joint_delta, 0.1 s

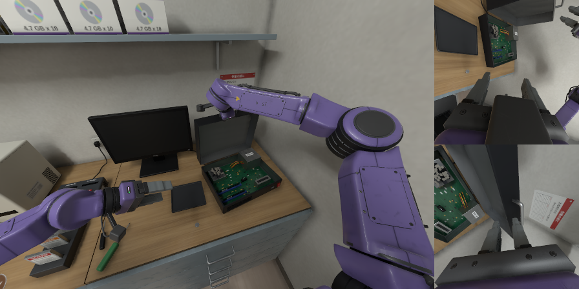R joints 127 31 64 82 47 91 -66, 684 -237 400, 66 -35 -66, 73 11 67, 26. L joints 106 70 75 131 105 31 -141, 446 63 282, 30 -82 -48, -18 -55 82, 70. Torso joints 778. Camera 133 -25 687, 76 -23 -61, -29 -96 0

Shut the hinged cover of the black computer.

R452450508364508440462500 L500499500500500500500500
